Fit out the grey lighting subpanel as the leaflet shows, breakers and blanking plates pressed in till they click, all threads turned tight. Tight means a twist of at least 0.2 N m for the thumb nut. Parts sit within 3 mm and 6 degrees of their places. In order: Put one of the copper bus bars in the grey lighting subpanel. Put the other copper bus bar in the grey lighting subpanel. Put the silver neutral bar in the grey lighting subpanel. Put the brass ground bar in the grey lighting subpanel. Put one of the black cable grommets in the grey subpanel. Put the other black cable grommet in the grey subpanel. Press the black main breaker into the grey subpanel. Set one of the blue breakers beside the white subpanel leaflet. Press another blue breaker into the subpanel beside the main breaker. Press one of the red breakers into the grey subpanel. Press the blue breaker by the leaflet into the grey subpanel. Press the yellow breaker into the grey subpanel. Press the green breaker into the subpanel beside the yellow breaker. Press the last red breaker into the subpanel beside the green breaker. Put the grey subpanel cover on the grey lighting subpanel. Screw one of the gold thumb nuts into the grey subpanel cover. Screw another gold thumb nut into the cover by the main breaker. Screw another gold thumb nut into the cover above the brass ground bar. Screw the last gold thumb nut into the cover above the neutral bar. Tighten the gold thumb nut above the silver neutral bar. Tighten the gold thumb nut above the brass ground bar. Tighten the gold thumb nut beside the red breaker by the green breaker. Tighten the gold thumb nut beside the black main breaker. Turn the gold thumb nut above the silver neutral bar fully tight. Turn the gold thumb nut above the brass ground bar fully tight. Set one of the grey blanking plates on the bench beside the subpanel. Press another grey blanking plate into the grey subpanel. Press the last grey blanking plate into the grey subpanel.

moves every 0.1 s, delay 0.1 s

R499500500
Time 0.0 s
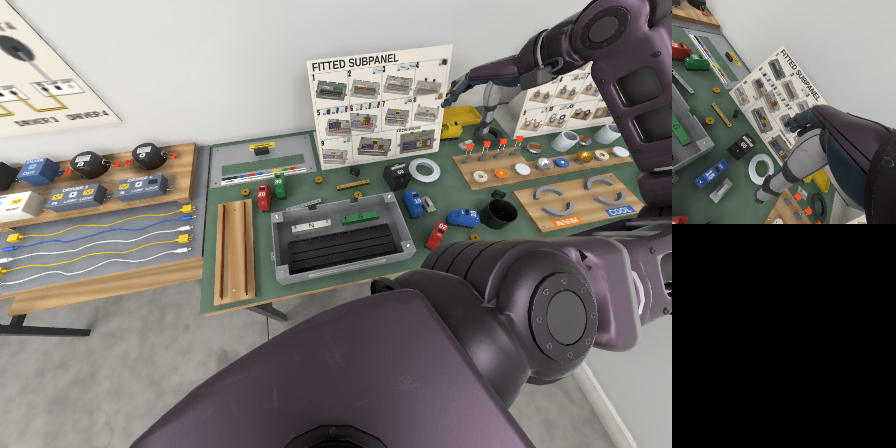C562 R560570347500600500451500587081t513490603i518589604m503590605r489590602l476588586e603557277

hold
Ri501500500r500491501l500498501
Rm501500500r500464495l502480506
Ri502500500m502500500r502446473l505455497
Rr502455456l506448474
Rl504465460
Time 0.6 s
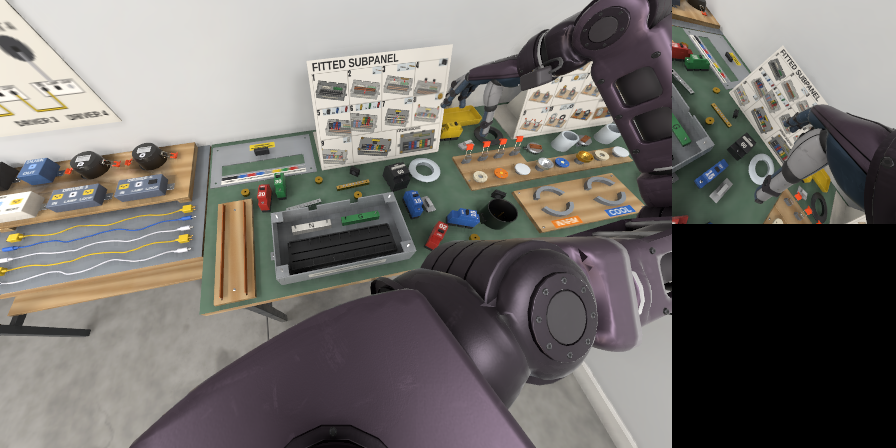C562 R560570347500600500451500587081t513490603i519589604m505590605r490544589l479556590e603557277

hold
Rl500499486
Rr500500498l501500498
Rr500500498l501500498
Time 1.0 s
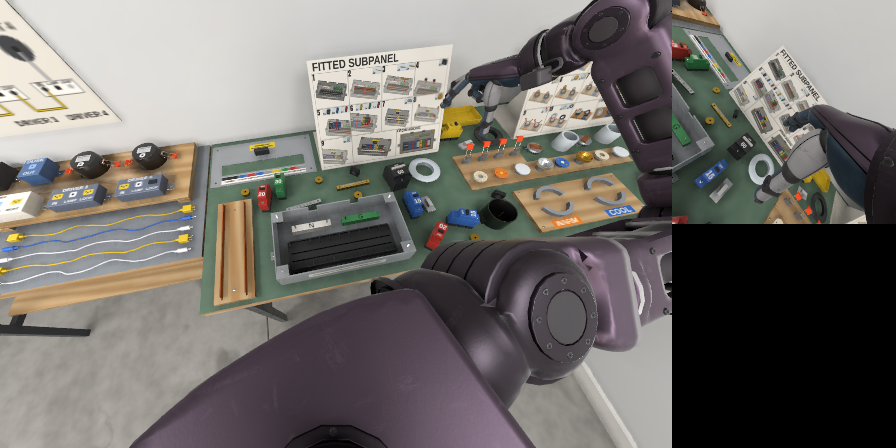C562 R560570347500600500451500587081t513489603i520589604m505590605r491533559l482532553e603557277

R498501500
R497503500500499501500r500500498
R496505499499499502500l500500499e499506500
R495507499498499504500e499510499
R493509500498498505500r500500499e499511499
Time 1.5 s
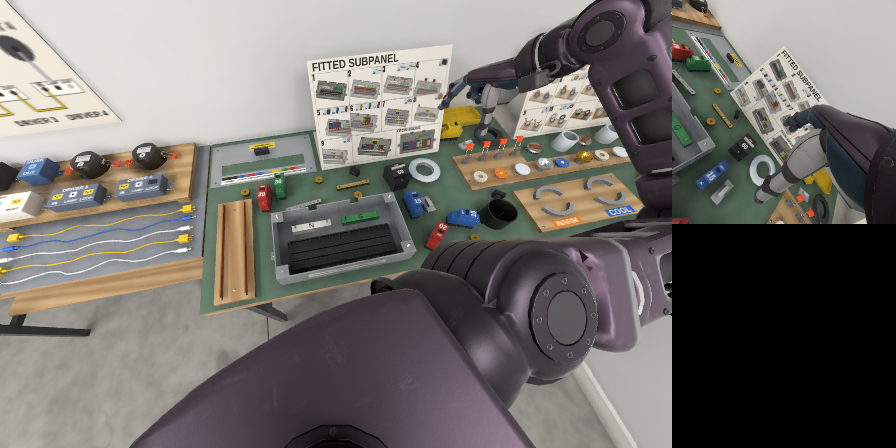C562 R559572346498600499450500587081t513489603i520589604m505590605r491533557l482532550e602559277

R492512500498497506500e498512500
R490514500498497506500r500501499e497514501
R487515500498497507500e496518501
R483516500498496509500e494520503
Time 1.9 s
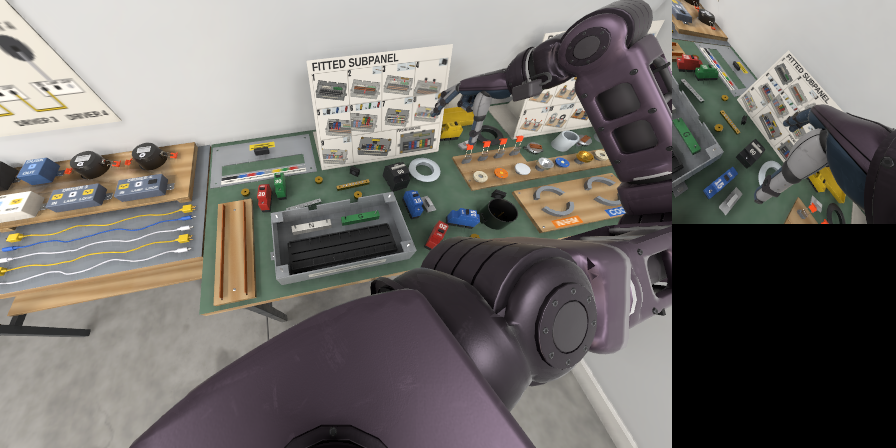C562 R555577346489599496447498585081t513489603i520589604m505590605r492533556l482532550e601564277

R479518500498494510500e493522503
R475518501498493511500e491523506
R470518501497492512500e489525508
R464518501497491513500e486526511
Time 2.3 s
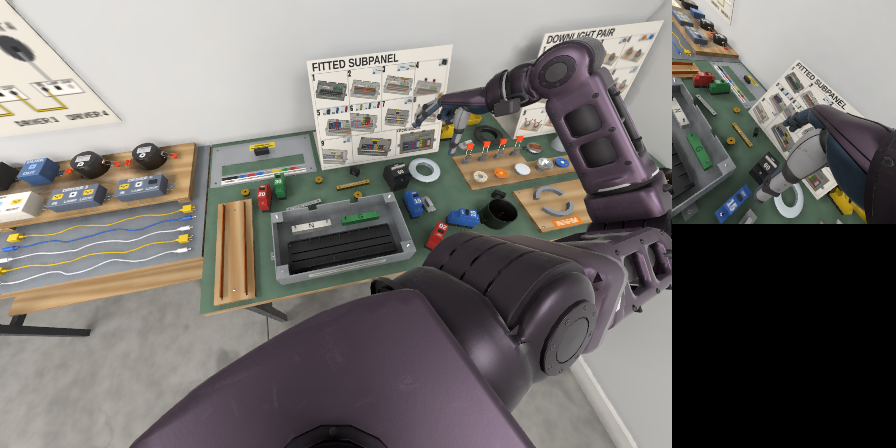C562 R547584347476597492441492580081t513489603i520589604m505590605r492534556l482532550e598573280

R459516500498490513500e484526513
R454514500499489514500e482526515
R448511499499487514500e478526519
R443508498499486514500e475524522
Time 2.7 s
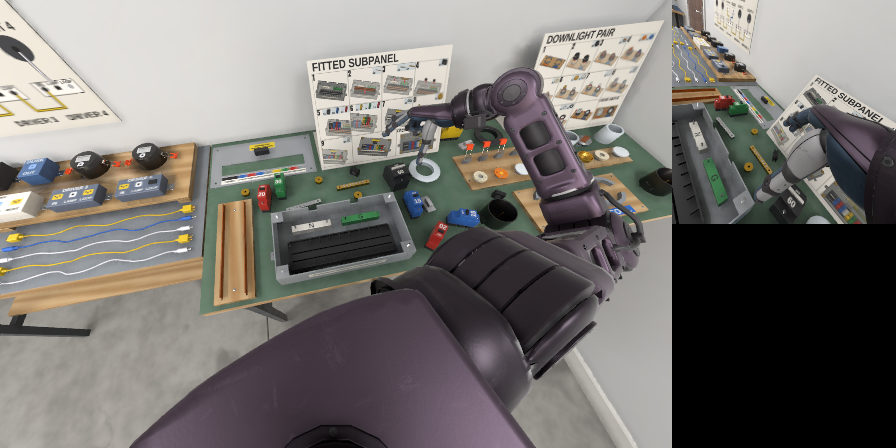C562 R529590347460590484432483571081t513489603i520589604m505590605r492534556l482532550e591583286

R439503495500485514500e472521524
R435499492501483514500e470519527
R433495489502482513500e467515530
R432491486502481512500e465510531
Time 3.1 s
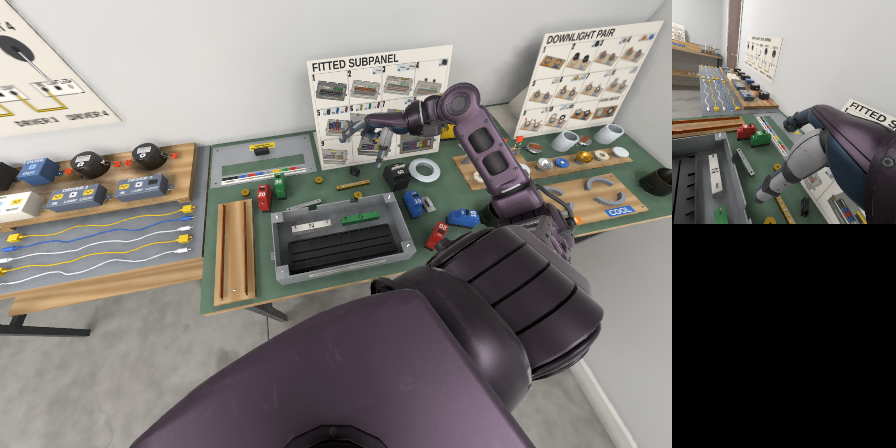C562 R504591344449582474422469554081t513489603i520589604m505590605r492534556l482532550e579590297

R432487482503480511500e463505533
R432485478504480509500e462499534
R435483474505480507500e462494534
R439482471507480505500e463487533
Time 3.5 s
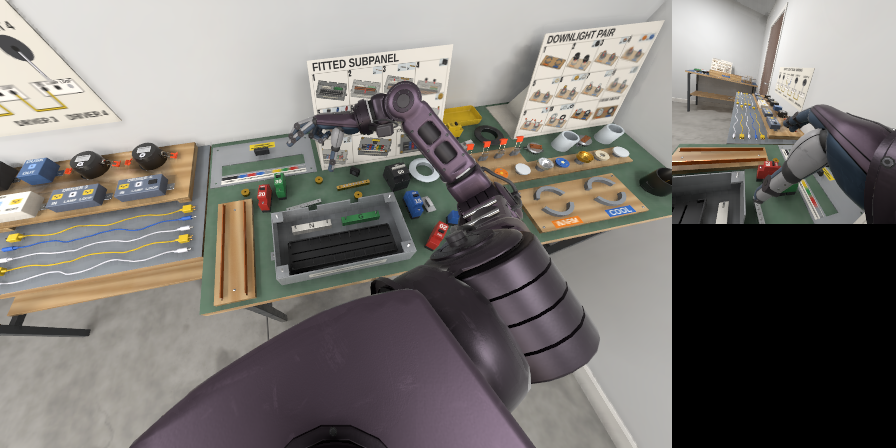C562 R477586337448577462415457529081t513489603i520589604m505590605r492534556l482532550e564590311

R444483468508480504500e464482532
R450485467508481502500e465477530
R456488466509481500500e467474527
R462491468510483498500e469469525
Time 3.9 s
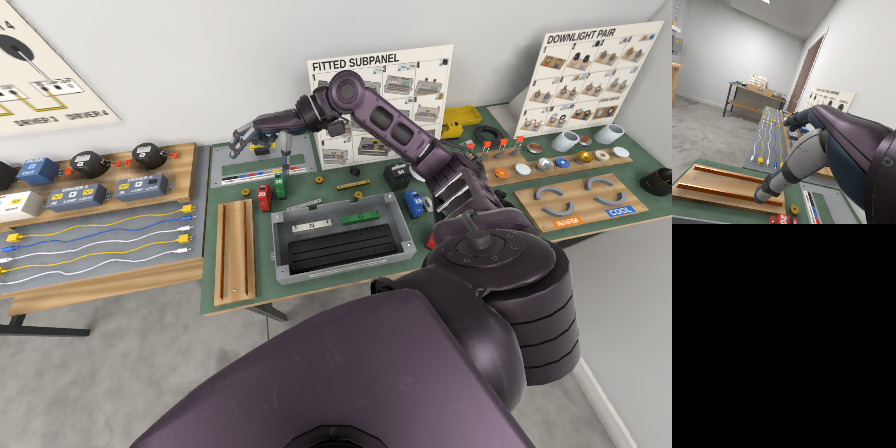C562 R456580324457579457412452500081t513489603i520589604m505590605r492534556l482532550e550581324

R468495470511484497500e471466522
R474498473511486496500e474463519
R479501477512488495500e477462515
R484504482512490493500e480461512
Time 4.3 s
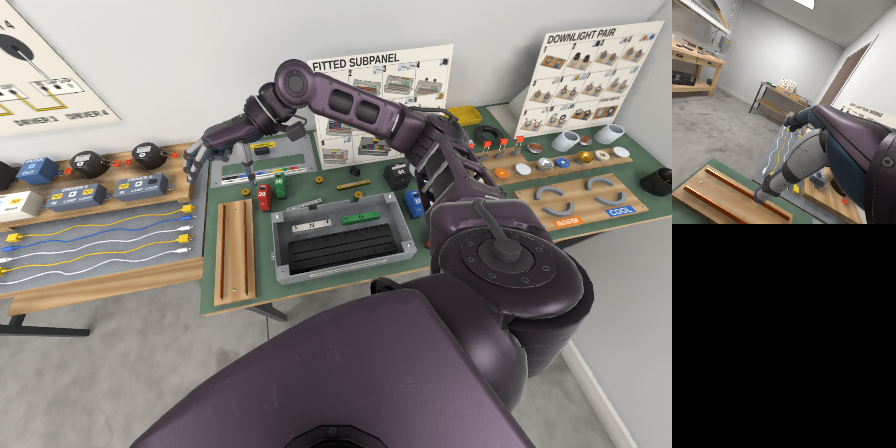C562 R444578314470587462413459474081t513489603i520589604m505590605r492534556l482532550e539567332

R488505487513491493500e481459510
R492506492513492493500e483461507
R496506497512494493500e486464504
R498506501511496493500
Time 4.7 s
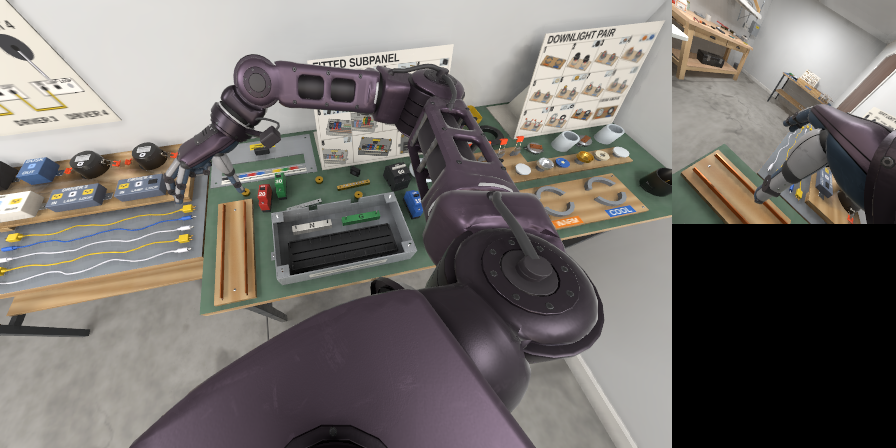C562 R441581310483595475413474458081t513489603i520589604m505590605r492534556l482532550e532552335

R500507504511497493500
R502506506511498493500
R503504507510499494500
R503503508508500495500
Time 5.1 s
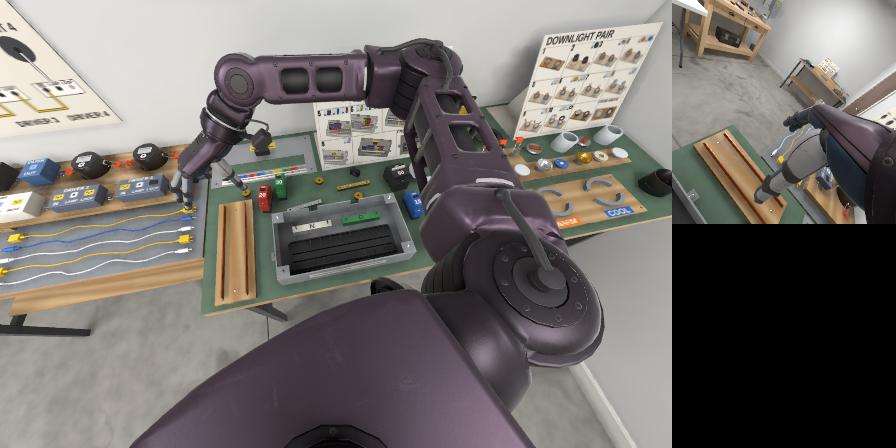C562 R441585313493599489413489451081t513489603i520589604m505590605r492534556l482532550e529547335

R503502508507500496500e498452496
R503501507506500497500e498449495
R503499507505501498500e499466495
R502500502503500498500e499491498
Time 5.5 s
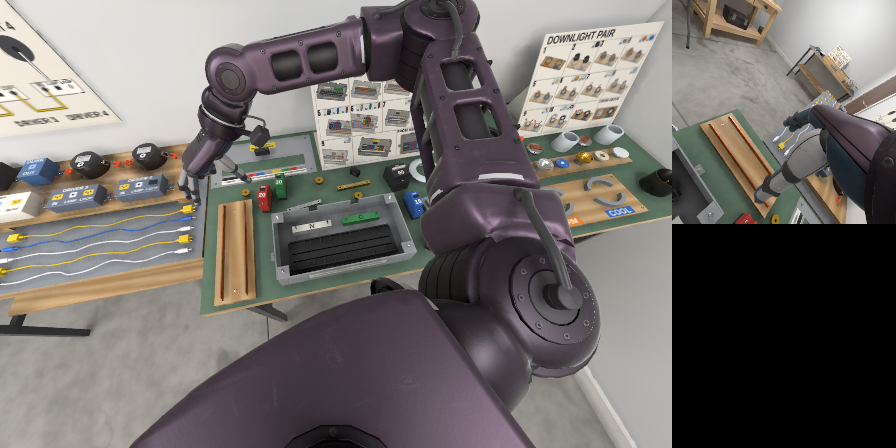C562 R443585316499600498413498451081t513489603i520589604m505590605r492534556l482532550e528532334

R501500502e499496499
hold
hold
hold
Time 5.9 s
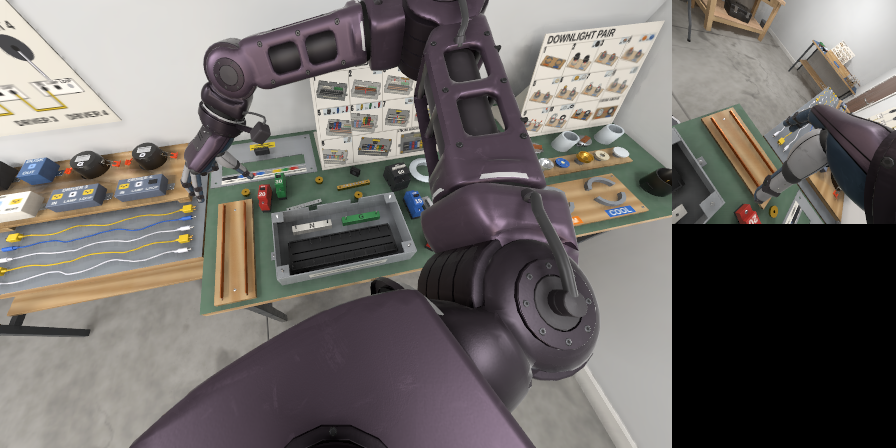C562 R443585317500600500413500451081t513489603i520589604m505590605r492534556l482532550e527531333

hold
hold
R499499497
hold
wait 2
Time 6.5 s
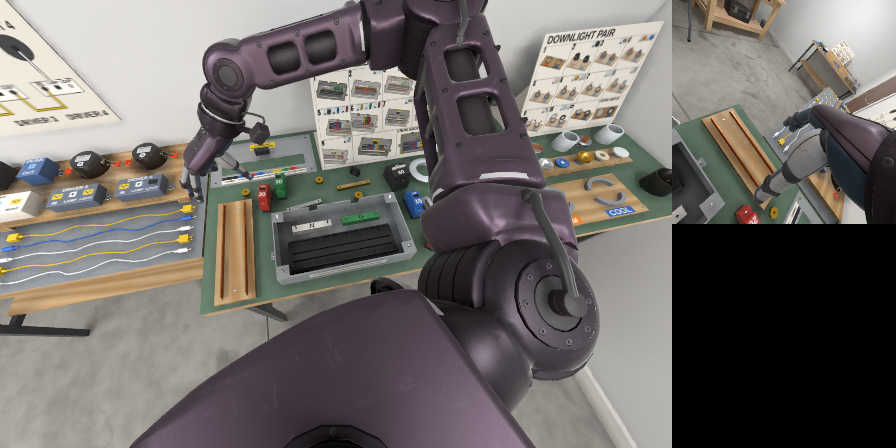C562 R443585317500600500413500451081t513489603i520589604m505590605r492534556l482532550e527531333

B499502499
B495508493
B489519484
B482531474
B476542466
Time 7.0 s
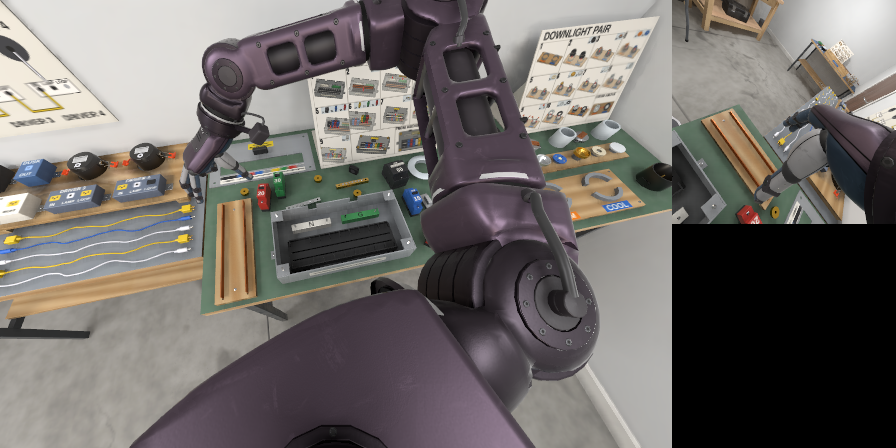C562 R443585316500600499413499451081t513489603i520589604m505590605r492534556l482532550e526531329

B472550460
B470555455
B469557453
B469556454
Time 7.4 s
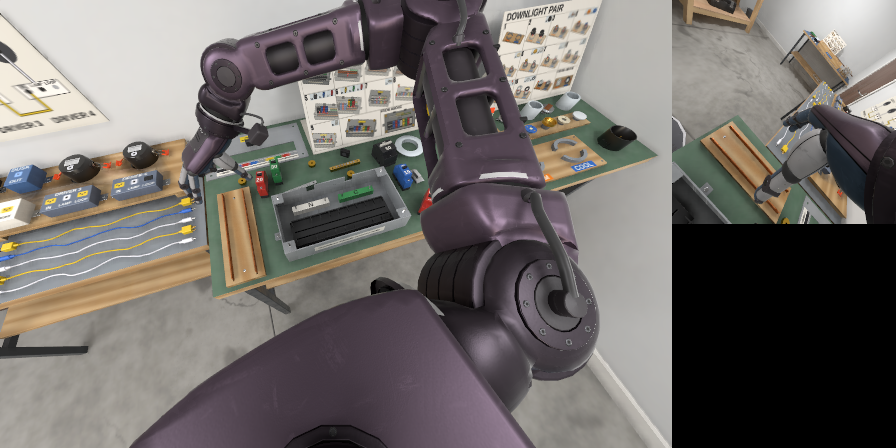C562 R443585317500600500413500451081t513489603i520589604m505590605r492534556l482532550e527531330

B471554457
B474548461
B478540467
B483530475
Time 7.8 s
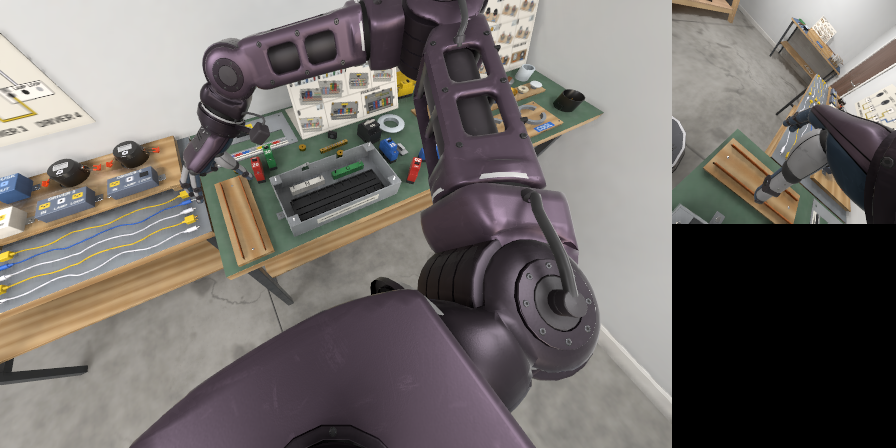C562 R443585317500600500413500451081t513489603i520589604m505590605r492534556l482532550e528531332

B490518485
hold
hold
hold
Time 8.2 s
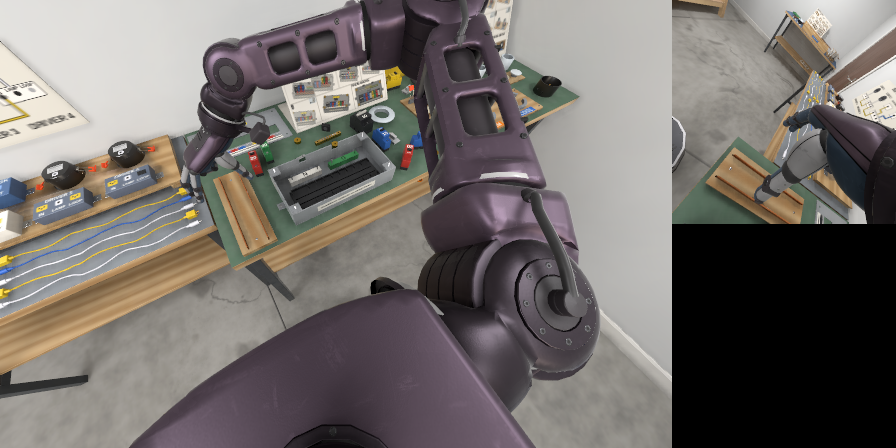C562 R443585317500600500413500451081t513489603i520589604m505590605r492534556l482532550e528531334

hold
hold
hold
R499503498e500503500
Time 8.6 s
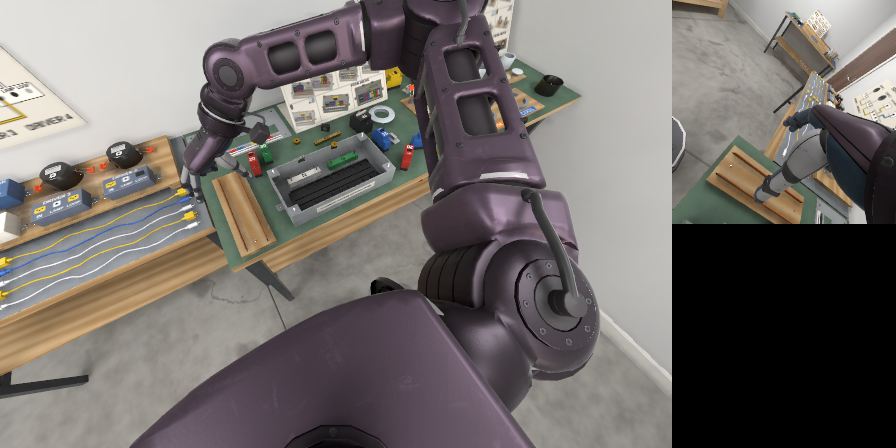C562 R443585317500600500413500451081t513489603i520589604m505590605r492534556l482532550e527531333

R500510499e501511500
R500519499e501520500
R500525499e500525500
R499528499e500526500
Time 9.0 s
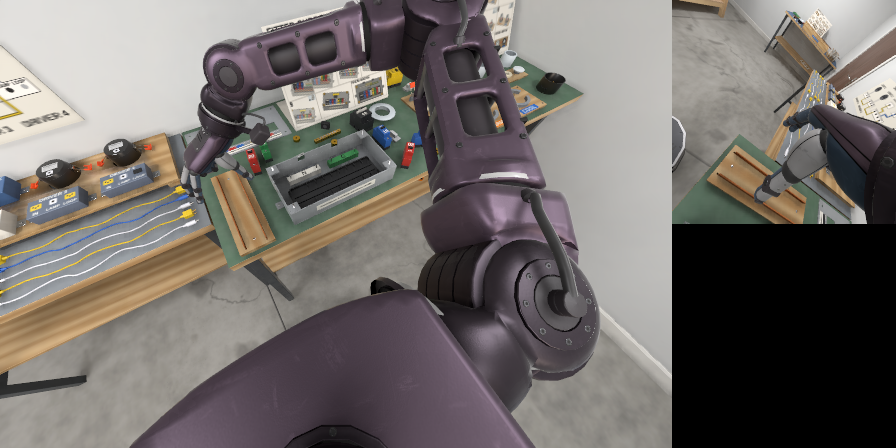C562 R443585317500600500413500451081t513489603i520589604m505590605r492534556l482532550e527532333

R499526499e500525500
R499520499e501523500
R500511498
hold
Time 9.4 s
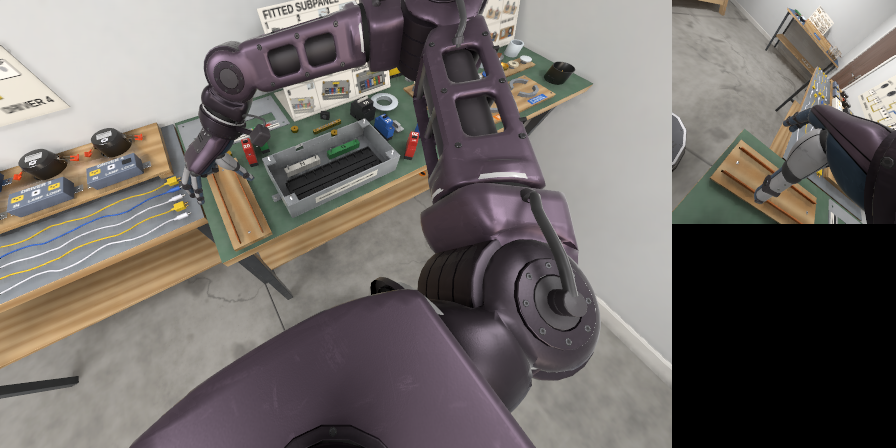C562 R443585317500600500413500451081t513489603i520589604m505590605r492534556l482532550e527532333

hold
hold
hold
R491511505t500506501i500492501m500493500
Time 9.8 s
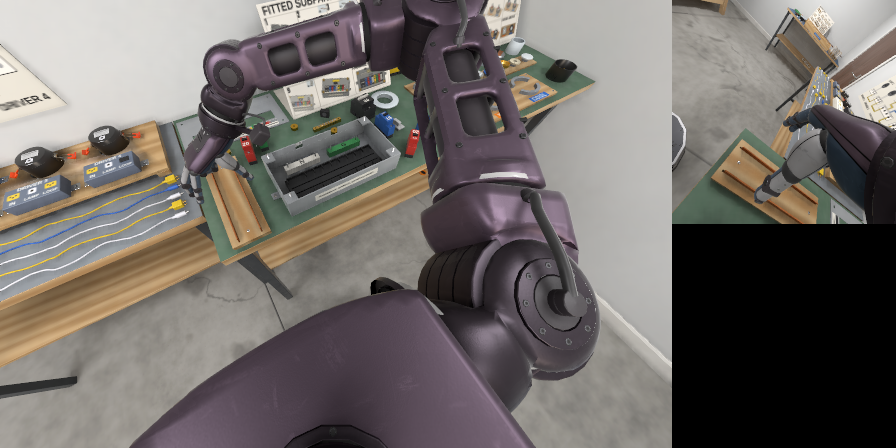C562 R443586317500600500413500451081t513489603i520589604m505590605r492534556l482532550e527531333

R482522512t500512501i500485501m500488500
R473532518t500512501m500488500
R469536522t500512500i500489500m500488500
R468539523t500512500i500489500m500488500
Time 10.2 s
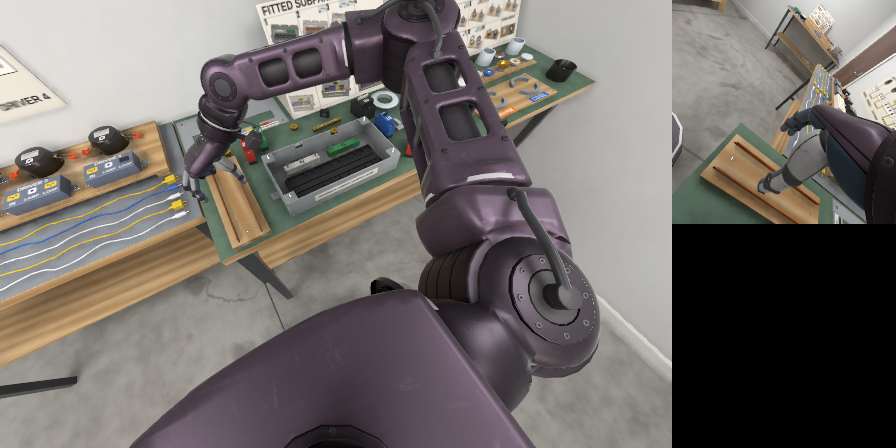C562 R436595323500600499413500451063t513501605i520575605m505578605r492534556l482532550e518541334

R468539523t500513500i500488500m500488500
R471537520501501500500t500513500i500488500m500488500e464529491
R475533517t500511500i500488500m500488500e468523489
R484525510t500510500i500489500m500488500
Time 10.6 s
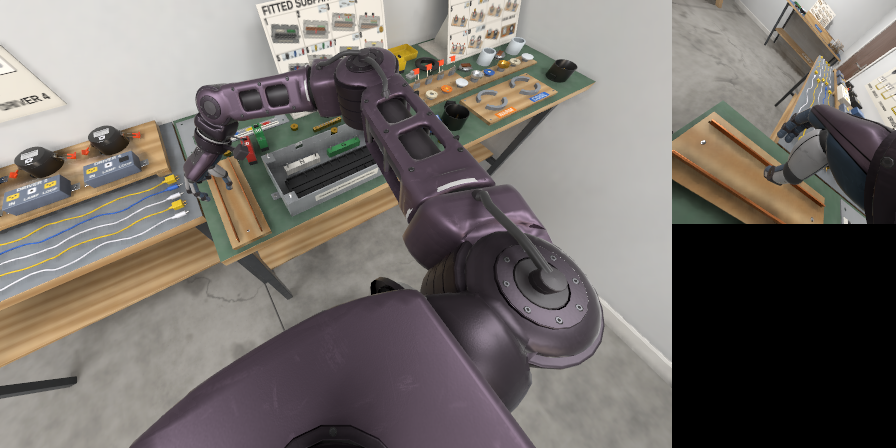C562 R424609332501600499413500451035t513515605i520561606m505564605r492534556l482532550e504552331

R493517504t500510500i500494500m500495500
R499510500t500503500i500496500m500494500
Rt500504500
Rt500503499i500497499m500497499
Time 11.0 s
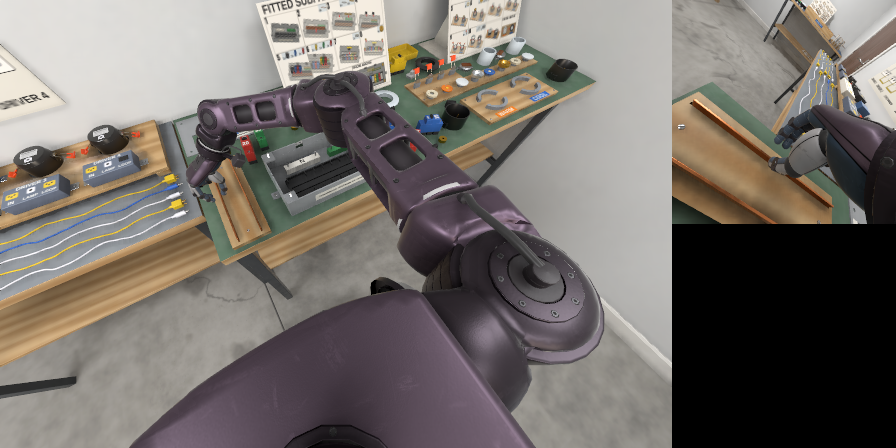C562 R421616334500600500413500451017t513524605i520553606m505554606r492534556l482532550e501555329

Rt501512497i499494498m500494498r500500498l500501499
Rt500501500i500501500m500499500r500500499l500501500
Ri500502501m500501501r501500500
Rr500500501
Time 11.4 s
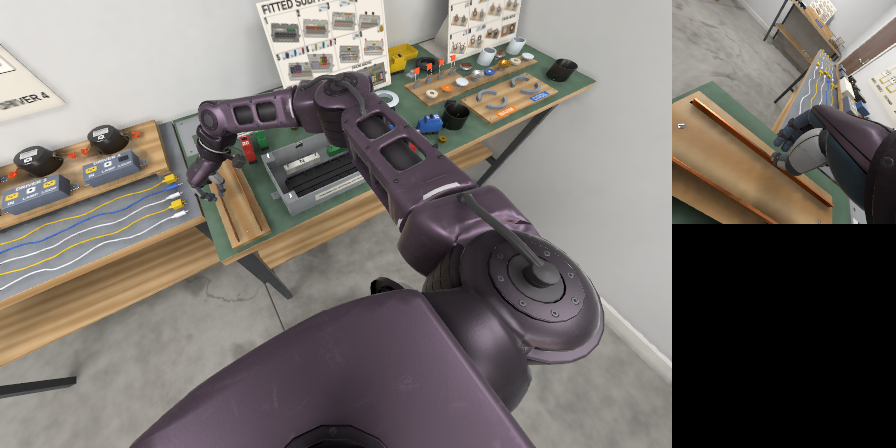C562 R421616334500600500413500451008t513530604i519550605m505550605r492534555l482533550e501555329

hold
hold
R500509499
R500518499
R500520499
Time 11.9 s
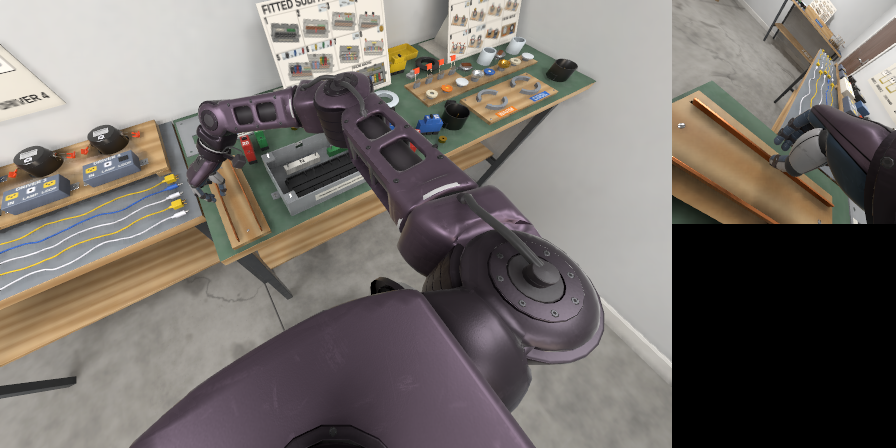C562 R421618334500600500413500451013t513526605i520552606m505552606r492534556l482533550e501558329

R499515499
R499508499
hold
hold
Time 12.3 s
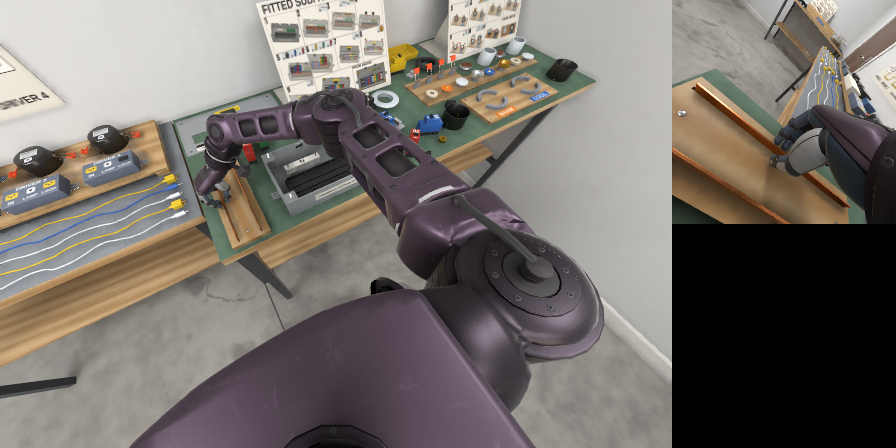C562 R421624334500600500413500451013t513526605i520552606m505552606r492534556l482533550e500561328

hold
Rt500506500i500494500m500494500
hold
Ri500493500m500494500
Rt500505499i500493499m500494499
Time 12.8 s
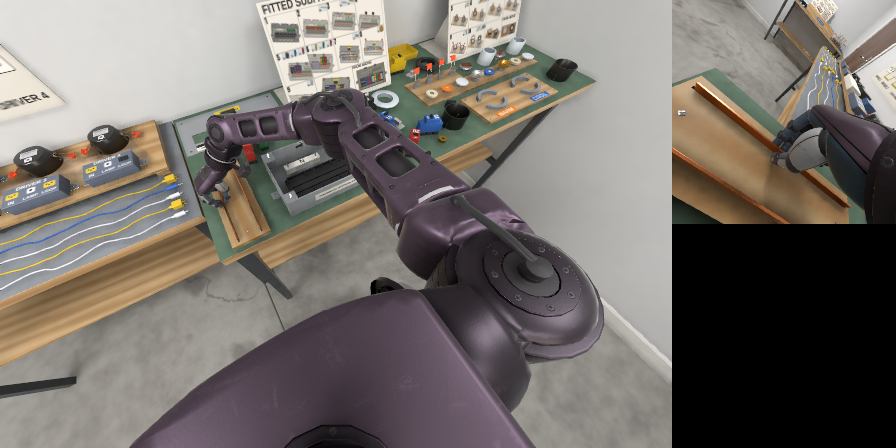C562 R421624334500600500413500451003t513531605i520547606m505547606r492534556l482533550e500561328

Rt500505500m500495499
Rt501507498i499495498m500496498
R500494499t503524488i496487494m499489493r500500498l500500498
R500483499t506537475i494480489m498483488
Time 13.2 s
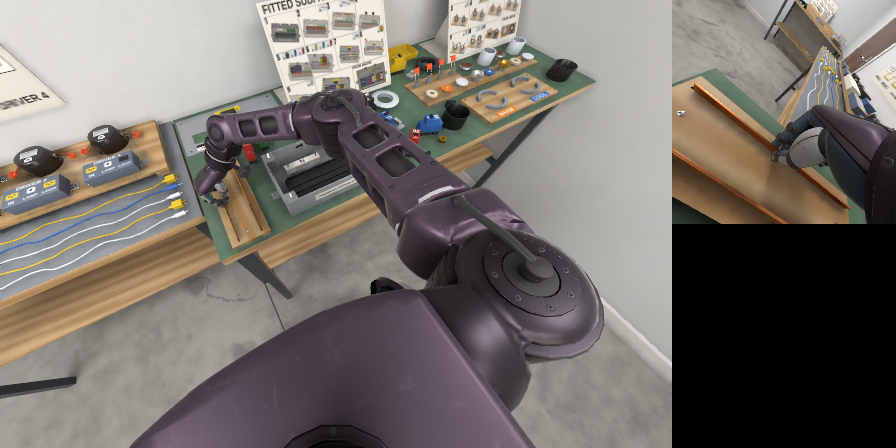C562 R421623334500600500413500451000t513533605i520544606m506544605r492534555l482533550e500560328

R501467499500501500500t507540470i494478487m498480486r500500497
R503453500500502500500t507539472i495476487m497480486l501500498e511469507
R514452504501508500500i494477487r500500498e523462511
R529460511501518499500m498479486r500500498l501500498e540459512
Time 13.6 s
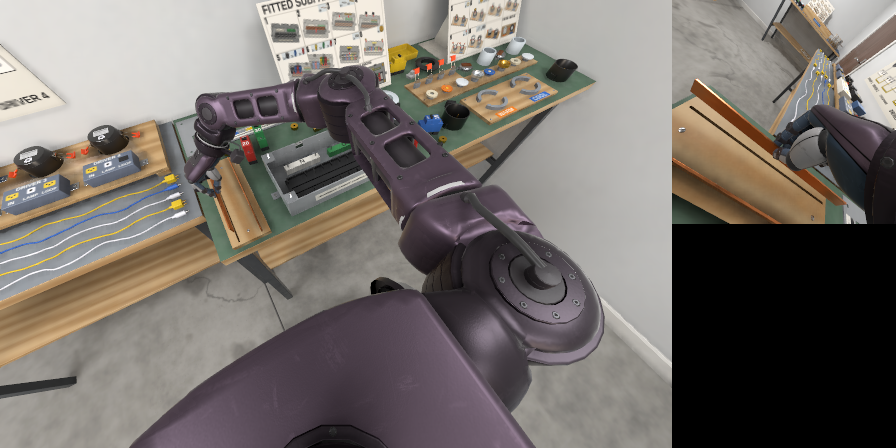C562 R423608335500600501411500455000t513535603i520544606m505545605r492534552l482533547e506550331

R544475516501527499500r500500498l500500498e553461511
R551487519501532499500e555463506
R553495519501533499500r500500498l500500498e549466501
R552499519500534499500e546472497
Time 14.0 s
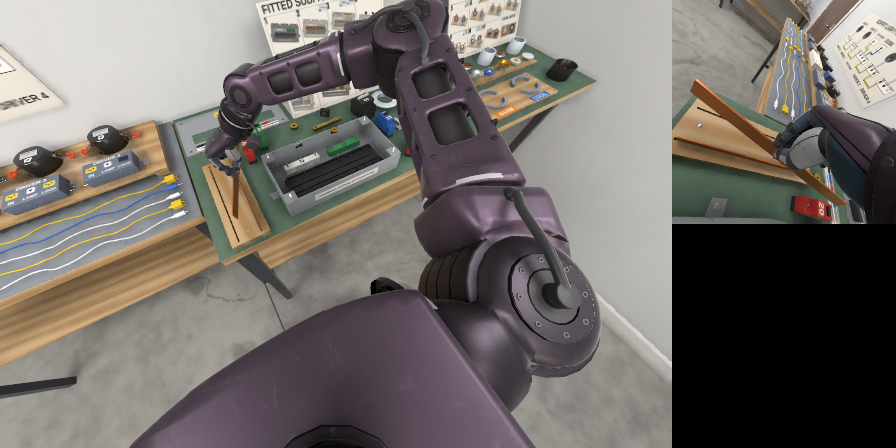C562 R442601342502600502400502495000t513535603i520544606m505545605r492534550l482533545e526534334

R551499518500533499500e546486496
R551499519500533498500m498479485r500501498l500501499e547497495
R552498520500533498500e544504494
R552498521500534498500e545510492
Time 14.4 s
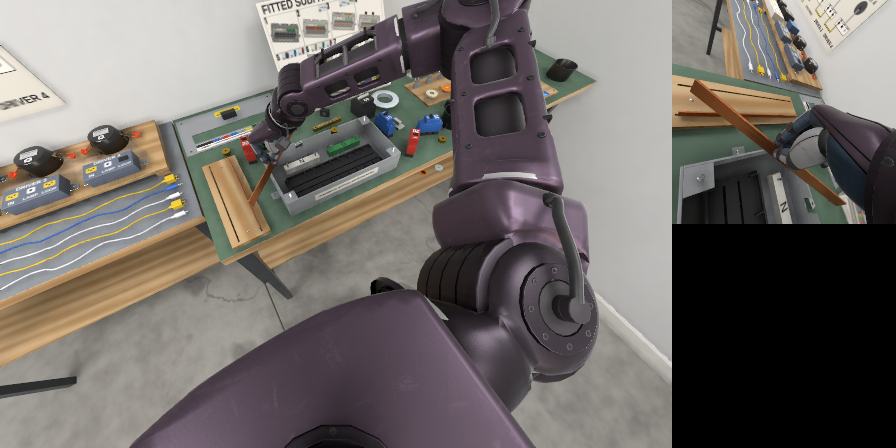C562 R463601350504600501408503539000t513535603i520544606m505545605r492534548l482534544e545531332

R552499520500534498500
R552499521500534498500t507537473r500501499l500501499
R549505520500532498500
R544515517500529498500
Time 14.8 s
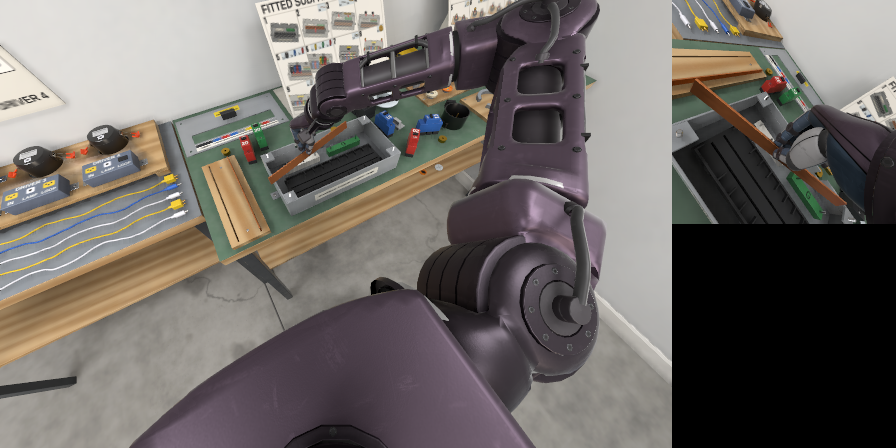C562 R484601359505600498435505576000t513536603i520544606m505545605r492535547l482535543e560535327

R532527512499521498500
R516536506500511498500
R504535502e492513505
R499526499
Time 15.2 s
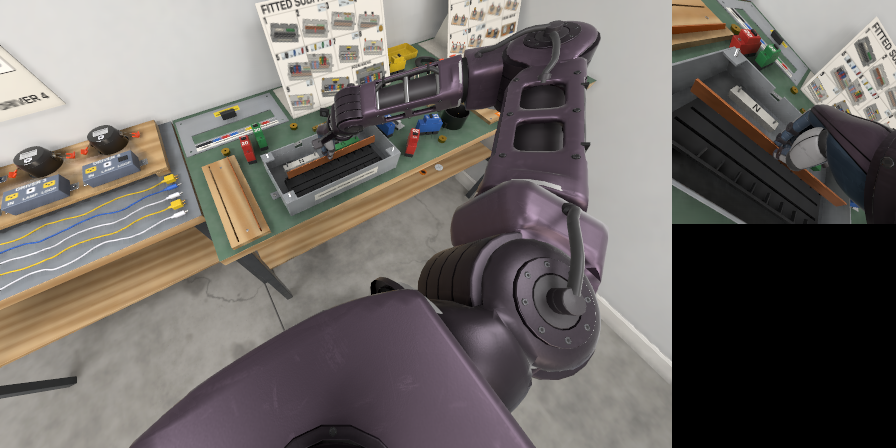C562 R493614362506600496451506587000t513536603i520544606m505545605r492535547l482535543e562542327

R499514499
R500506498
R500501499500500500500t507537474i493476486m498478485r499501500
R500499499
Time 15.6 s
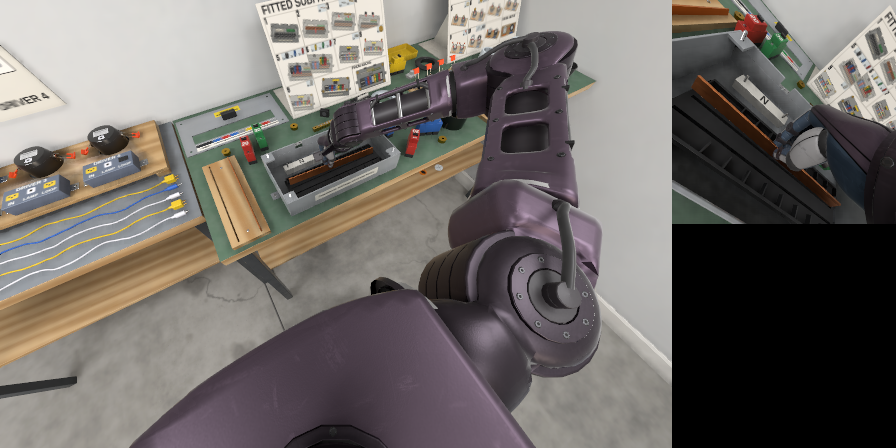C562 R493618362506600497451506587000t513536603i520544606m505545605r492535547l482535543e561543328

hold
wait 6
R499499500
hold
hold
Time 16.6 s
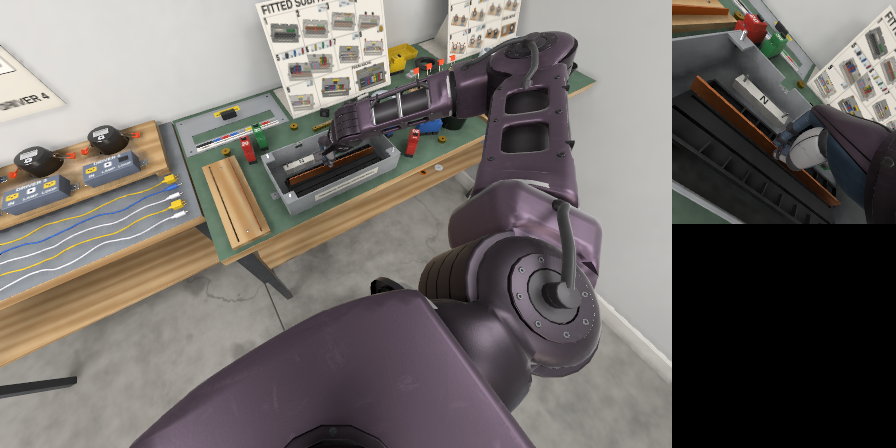C562 R493618362506600497451506587000t513536603i520544606m505545605r491536547l482535543e561543328

hold
R500501497503501499500
R500503496506501498500
R500504496507501498500
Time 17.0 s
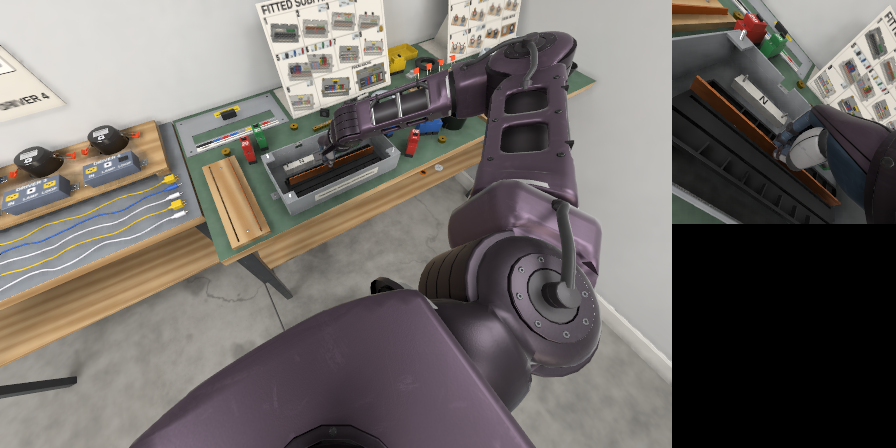C562 R493619362507600499452504588000t512536603i520544606m505545605r491536547l482535543e560544328

R500503496506501499500
R500503497504501499500
R499504498
R498502501
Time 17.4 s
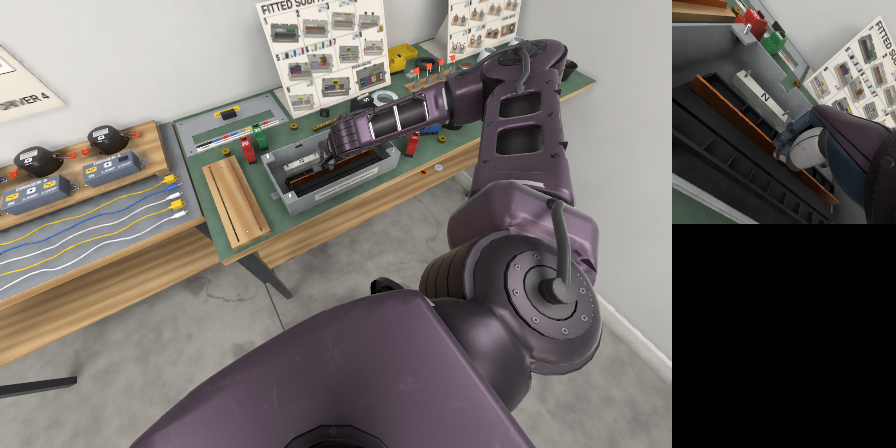C562 R493621361509599506453499588000t512536603i520544606m505545605r491536547l482535543e560546328

R498501502
R499501500503500502500
R500500498506500503500
R501500497507500504500
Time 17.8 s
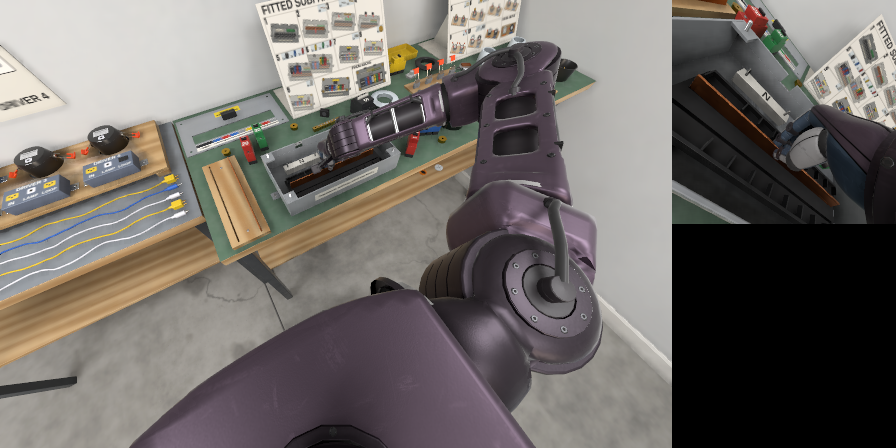C562 R493621362508599508453496588000t512536603i520544606m505545606r491536547l482535543e560547328

R501500497506500504500i493476485m498477483
R501502497507500504500
R501503496507500504500
R501502496505500503500t508536475
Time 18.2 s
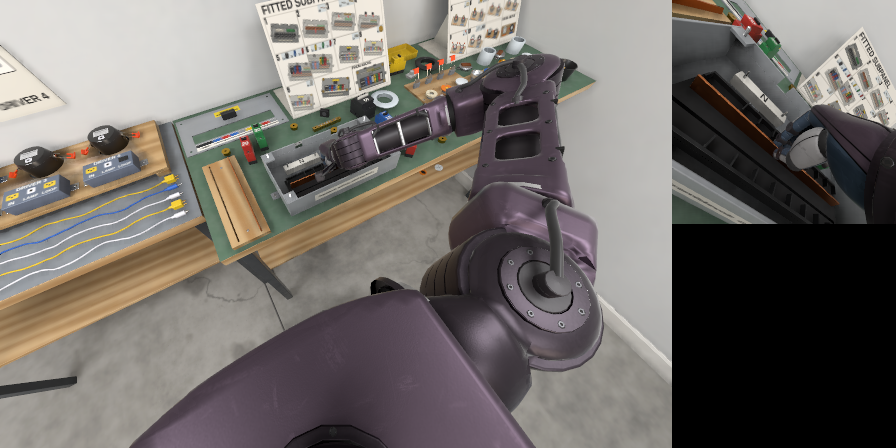C562 R493622361502598518454486587000t512536603i520544606m505545606r491536547l482535543e563551327

R500500498
hold
hold
R500500499
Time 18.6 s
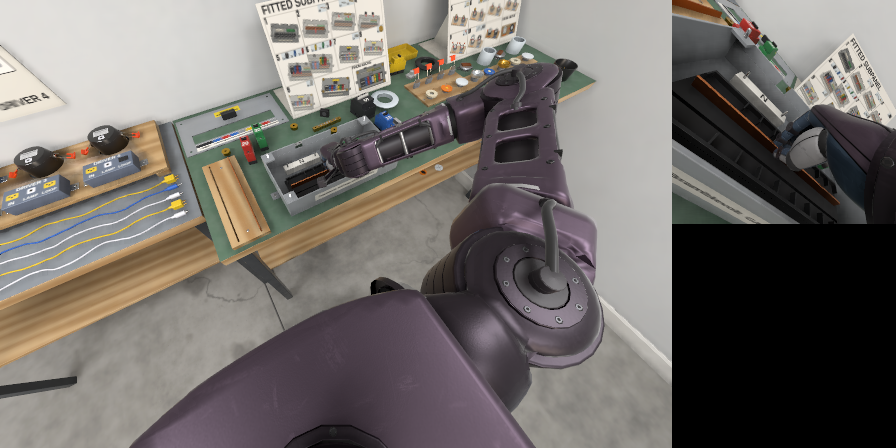C562 R493623361500598521454482587000t513536603i520544606m505545606r491536547l482535543e564551326

R500502499
hold
hold
Rt506529483i495481490m498482488
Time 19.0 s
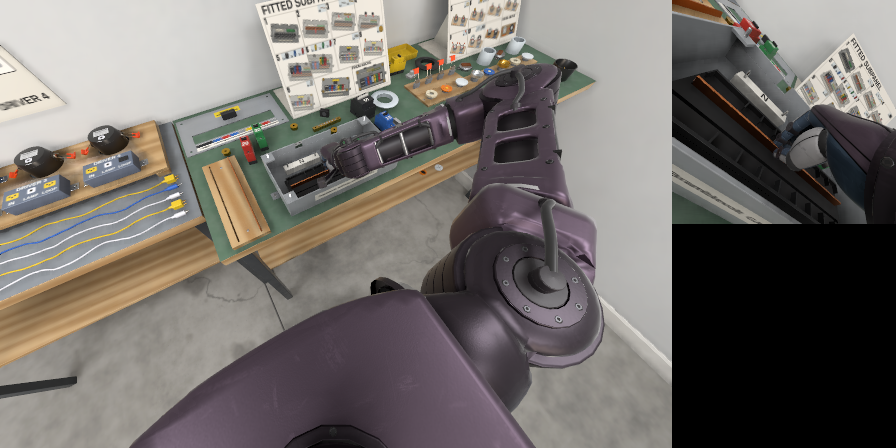C562 R493623361500598521454482587000t513536603i520544606m505545605r491536547l482535543e564552327

Rt502511496i498493498m500493497
Rt500499500i500501500m500501500
Rt500497500i500503500m500503500
R499502499t500495499i500507500m499505499
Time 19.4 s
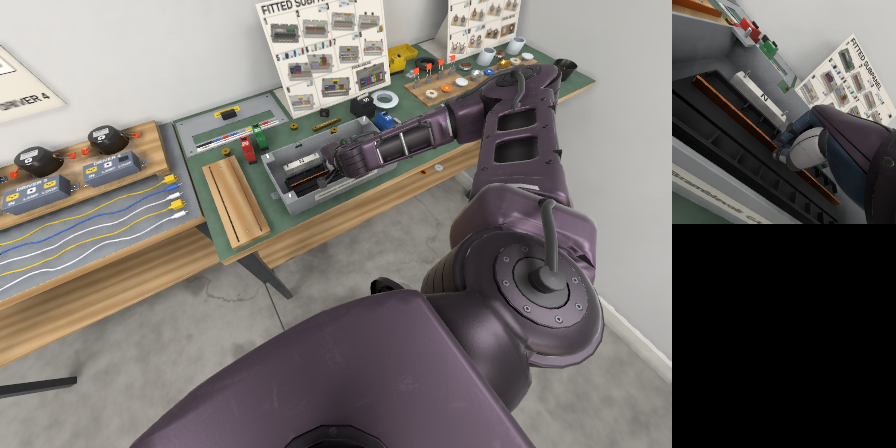C562 R493623361500598521454482587000t513534604i520546606m506546606r491536547l482535543e564552327

Rt500491500i500508499m499506499r500498502l501498502
Rt500490501i500506499m499506499r500498505l500499502
Rt501489502i500502499m500503500r500499504l500498505
Rt501489503r500500503l500499503
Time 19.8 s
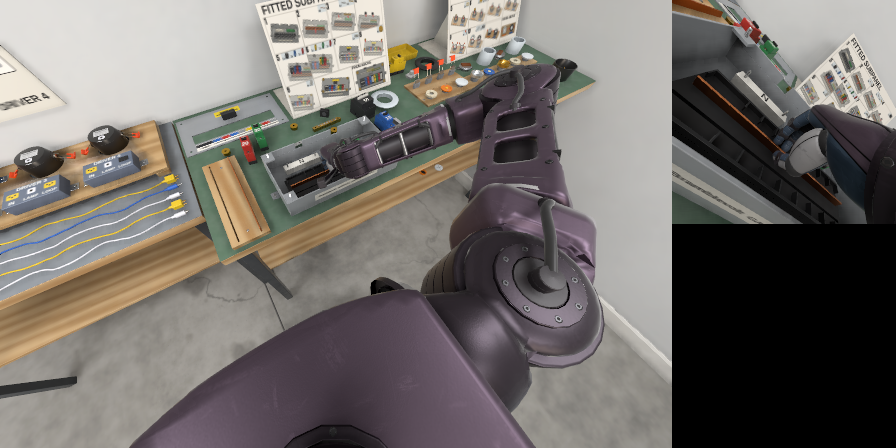C562 R493623361500598521454482587010t512531602i520553605m505553605r491534550l482534545e563552327

Rt501489503i500499500m500499500l501498503
R500500499m500499500r500500502l501499502
R500492498t501490503l501500501e501492500
R497482498500497500500t501490502r500500502l500500501e502489499
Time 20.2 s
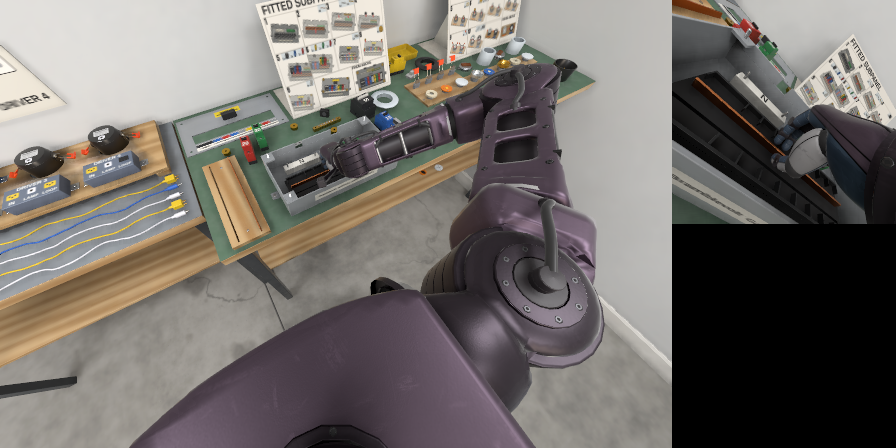C562 R493622361500598521454482587014t513526604i520552605m505553605r491534553l482532548e564551327

R483477496499487500500t500498501r500500502l500500501
R469479492497477499500t500505499
R460484491496471499500t500507499
R456488491496469499500t500506499l500501501
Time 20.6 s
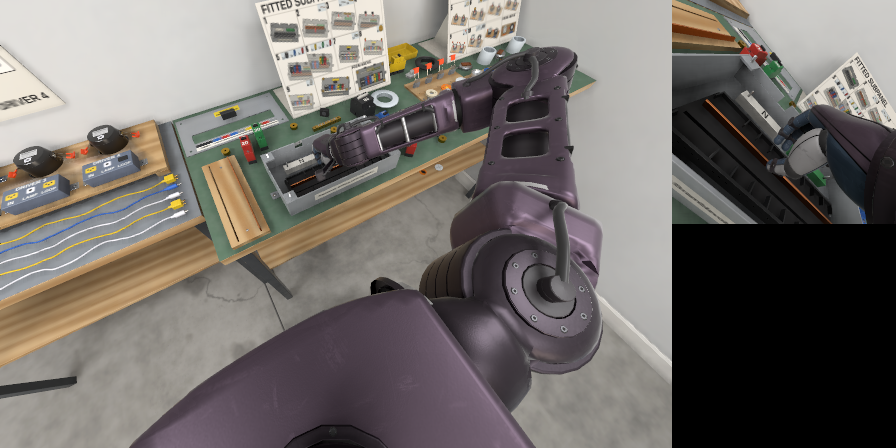C562 R485614359497598518437485576018t513522605i520552605m505552605r491534555l482532549e561544328

R456491491496468499500e473486510
R457491490496468498500e468486510
R460491491497470498500e468484508
R464492492497473498500e465486507
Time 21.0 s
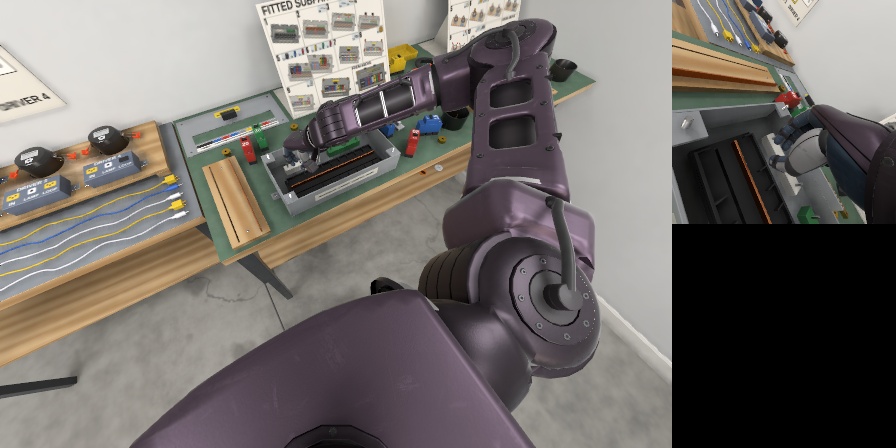C562 R468611355494599510410490542014t513526605i520552605m505552605r491534555l482533550e549539332

R465492493498475498500e467494506
R464492492498475498500e471510506
R463493491498473497500
R461492490498471497500
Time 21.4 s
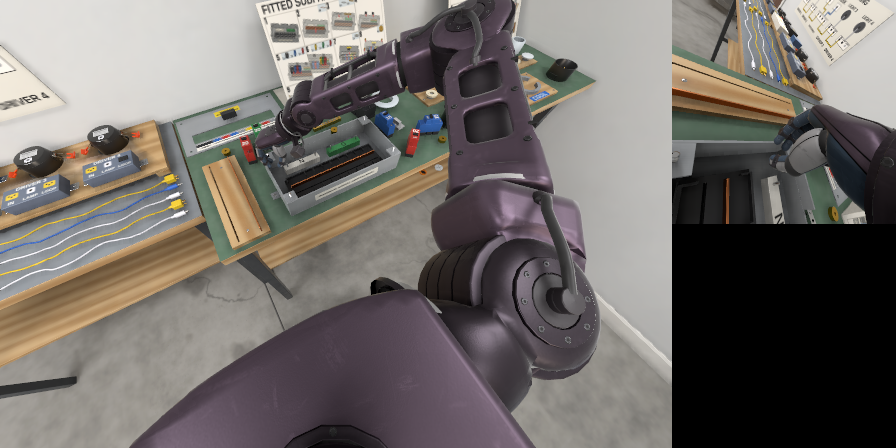C562 R454608353494600504401494509014t513526605i520552605m505552605r491534555l482533550e536540334

R457491489498469497500
R456493489499468497500
R458499489500469497500
R470513491500478498500
